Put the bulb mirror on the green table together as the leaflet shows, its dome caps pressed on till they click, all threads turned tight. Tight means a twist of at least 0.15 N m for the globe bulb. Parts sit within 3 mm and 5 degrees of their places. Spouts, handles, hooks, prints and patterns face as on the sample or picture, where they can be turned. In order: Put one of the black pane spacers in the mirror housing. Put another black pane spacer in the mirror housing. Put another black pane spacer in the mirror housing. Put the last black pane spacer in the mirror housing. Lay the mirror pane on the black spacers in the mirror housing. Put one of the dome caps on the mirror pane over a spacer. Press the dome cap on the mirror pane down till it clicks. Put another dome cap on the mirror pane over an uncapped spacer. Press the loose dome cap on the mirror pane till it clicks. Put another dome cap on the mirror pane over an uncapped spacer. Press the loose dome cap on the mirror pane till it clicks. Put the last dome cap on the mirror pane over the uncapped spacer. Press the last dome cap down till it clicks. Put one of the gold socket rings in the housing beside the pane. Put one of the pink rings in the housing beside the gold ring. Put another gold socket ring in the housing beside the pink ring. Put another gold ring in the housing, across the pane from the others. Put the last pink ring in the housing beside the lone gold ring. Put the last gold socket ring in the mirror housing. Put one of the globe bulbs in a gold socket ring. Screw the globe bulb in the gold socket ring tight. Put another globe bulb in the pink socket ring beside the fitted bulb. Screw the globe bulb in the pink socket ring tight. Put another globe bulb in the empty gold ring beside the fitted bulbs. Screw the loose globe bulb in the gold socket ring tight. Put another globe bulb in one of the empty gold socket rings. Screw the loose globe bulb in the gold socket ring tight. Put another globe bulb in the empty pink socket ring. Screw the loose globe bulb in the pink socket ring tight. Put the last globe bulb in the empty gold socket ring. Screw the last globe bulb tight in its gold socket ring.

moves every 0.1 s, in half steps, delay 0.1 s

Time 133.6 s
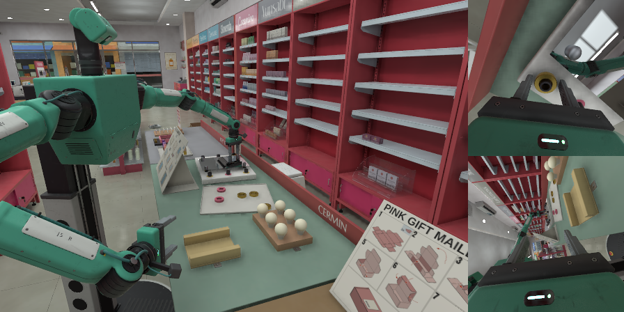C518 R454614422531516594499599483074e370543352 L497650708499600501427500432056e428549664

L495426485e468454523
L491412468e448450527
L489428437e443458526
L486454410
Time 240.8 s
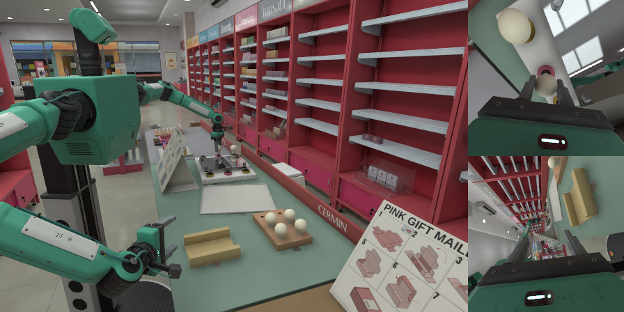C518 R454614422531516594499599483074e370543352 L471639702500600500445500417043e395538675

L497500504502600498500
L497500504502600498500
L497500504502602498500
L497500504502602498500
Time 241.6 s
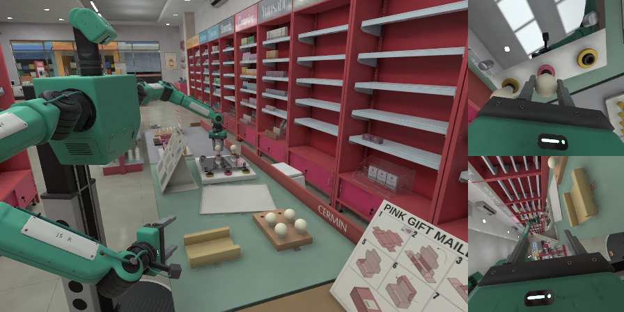C518 R454614421531516594499599483074e370543352 L471639702499600500413499550043e395538675

L500498502500562498500
L500498502500534498500
L500498502500512498500
hold
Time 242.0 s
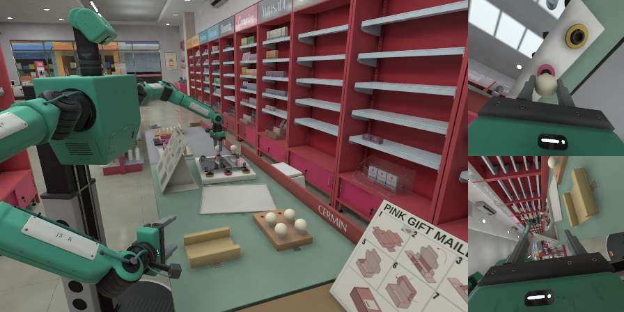C518 R454614422531516594499599483074e370543352 L471639702500600500437500578043e395538675

hold
L500498502498500500511
hold
hold
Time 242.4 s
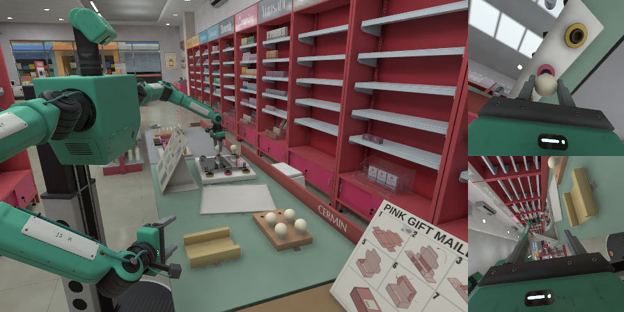C518 R454614422531516594499599483074e370543352 L471639702499600499437500578054e395538675

hold
L496498499500488500500
L496498499500464500500
L498498500500436500500
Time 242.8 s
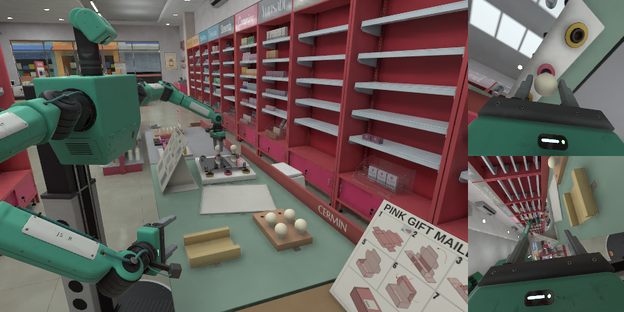C518 R454614422531516594499599483074e370543352 L471639702499600499432500573054e395538675

L500498500500412500500
L500498500500398500500
L498498498500394500500
L498498498500394500500
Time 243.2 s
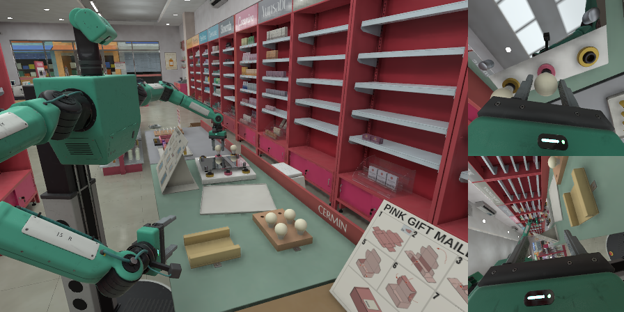C518 R454614422531516594499599483074e370543352 L471639703500600499401500515054e395538675

L498498500500394500500
L498498500500394502500
L498498500500394502500
L498498500500394500500
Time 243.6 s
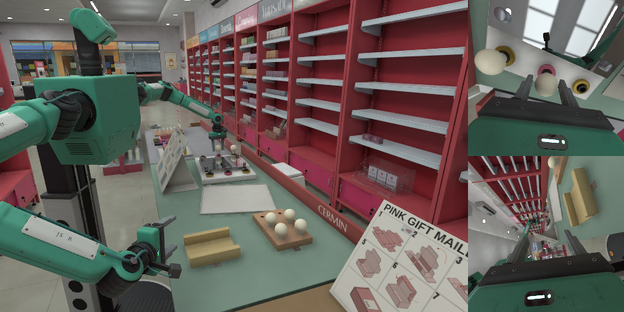C518 R454614422531516594499599483074e370543352 L471639703500600500427500432054e395538675

L498498498500394500500
L498496498500392500500
L498498500498392500500
L498498500498394500500
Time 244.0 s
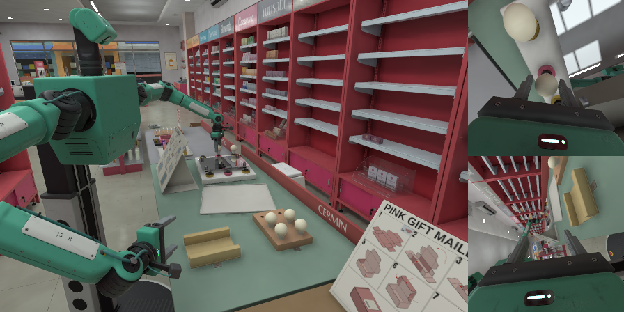C518 R454614422531516594499599483074e370543352 L471639702500600501489501401054e395538675

L498498500500394500500
L498498500500394500500
L498498500500394500500
L498498500500394500500
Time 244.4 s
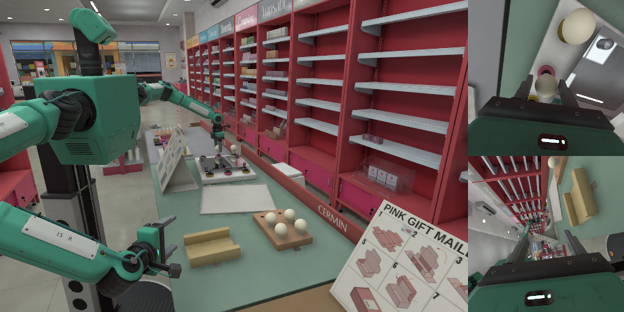C518 R454614422531516594499599483074e370543352 L471639703500600501564501423054e395538675

L498498498498394500500
L498498498498394500500
L496498499500392502500
L496498499500392502500
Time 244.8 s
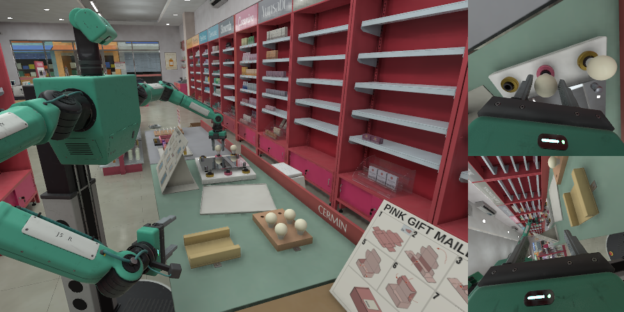C518 R454614422531516594499599483074e370543352 L471639702500600500600500493054e395538675

L498498500500394500500
L498498500500406500500
L498498498500424500500
L498498498500450500495
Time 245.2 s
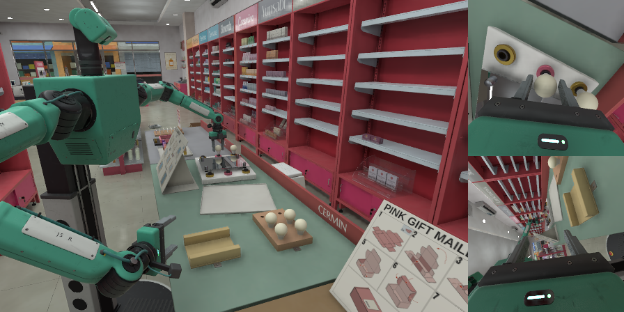C518 R454614422531516594499599483074e370543352 L471639703499600500579501562054e395538675

L498498500500478500500
hold
hold
L498498500500500498495
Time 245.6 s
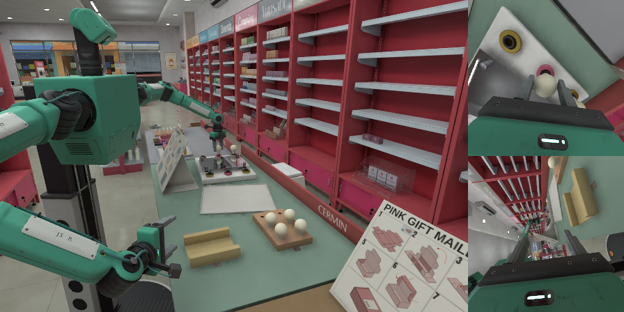C518 R454614422531516594499599483074e370543352 L471639703499600500568501574049e396538675

hold
L498498500500500500495
hold
L500500500500504500500
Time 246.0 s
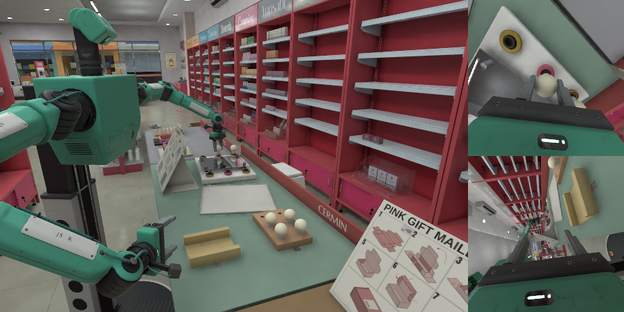C518 R454614422531516594499599483074e370543352 L471639702499600500568500574043e395538675

L500500500500526500500
L500500500500550500495
L498498500500576500500
L498498500500598498500
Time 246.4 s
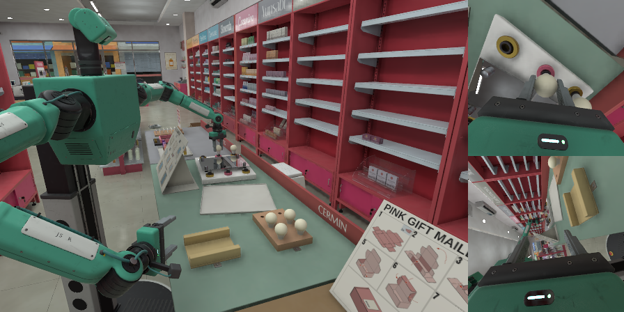C518 R454614422531516594499599483074e370543352 L471639702499600500584500554043e395538675

L498498500500606498500
L498498500500606500500
L498498500500606498500
L498498500500606498500
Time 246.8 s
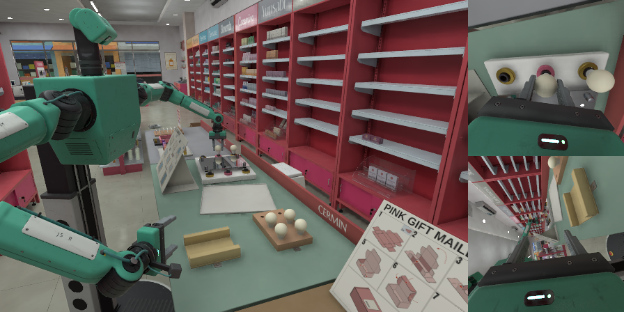C518 R454614422531516594499599483074e370543352 L471639702499600500595501469043e395538675

L498498500500608498500
L498498500500608498500
L498498500500608498500
L498498500500606498500
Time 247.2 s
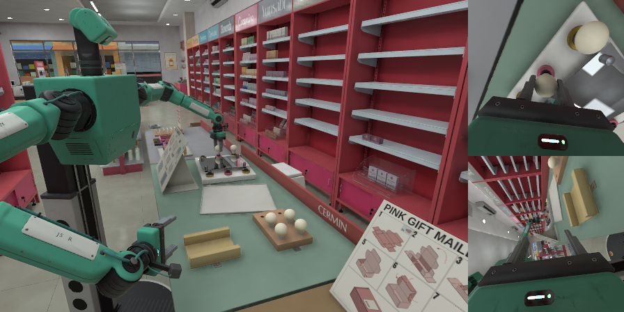C518 R454614422531516594499599483074e370543352 L471639702499600500551501414043e396538675

L498498500500606498500
L498498502500606498500
L496496501500606498500
L496496501500608498500
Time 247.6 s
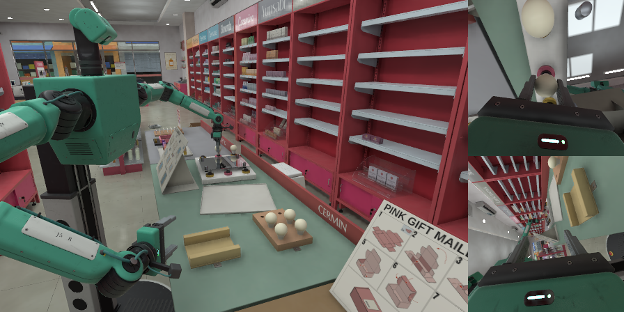C518 R454614422531516594499599483074e370543352 L471639702500600500474500403043e395538675

L498496502500606500500
L498496502500606500500
L498496502500606498500
L497496504500608498500
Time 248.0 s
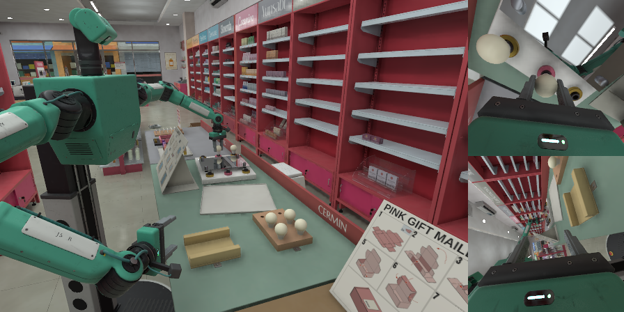C518 R454614422531516594499599483074e370543352 L471639702500600500408500460043e395538675

L497496504502608498500
L497496504502606498500
L497496504502606498500
L499496504500604498500
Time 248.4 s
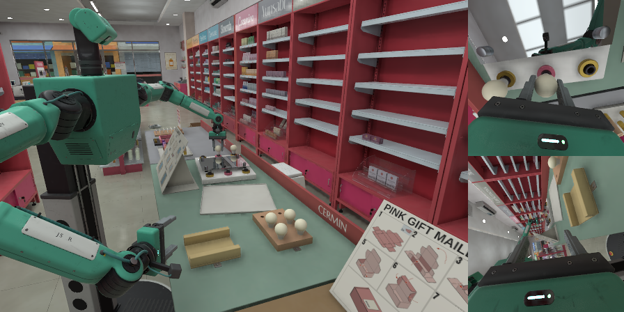C518 R454614422531516594499599483074e370543352 L471639702499600500408499539043e395538675

L499496504500586498500
L500496502501564496500
L500494502500536498500
L500494502500512498500
